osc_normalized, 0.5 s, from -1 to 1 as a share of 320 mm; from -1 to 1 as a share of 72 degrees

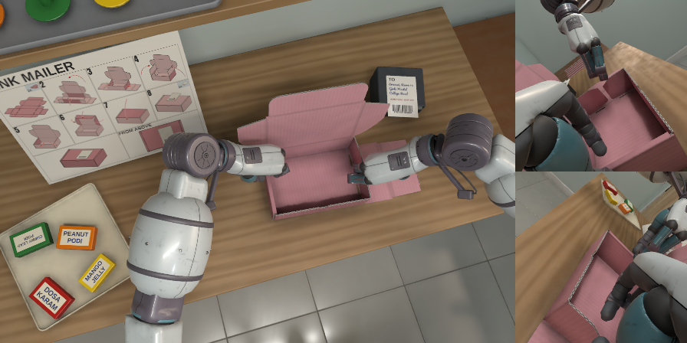R 793 -122 80, 20 0 -98, 11 99 3, 11, tips 24 34 134, 26 79 135, 9 54 87. L 857 110 94, 1 -17 -99, 7 98 -17, 9, tips 22 -38 153, 24 -77 154, 9 -57 79. Camera 619 225 1007, 26 -10 -96, -29 -96 2

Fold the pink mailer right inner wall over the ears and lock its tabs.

[-0.001, -0.316, 0.088, 0.226, 0.119, 0.029, 0.38, -0.010, -0.041, 0.028, -0.007, 0.043, 0.019, 0.000, 0.002, 0.010, -0.029, -0.091, 0.086, 0.068, 0.036, 0.384, 0.82, -0.003, 0.001, 0.000, 0.000, -0.001, 0.003, 0.000, 0.003, 0.020]
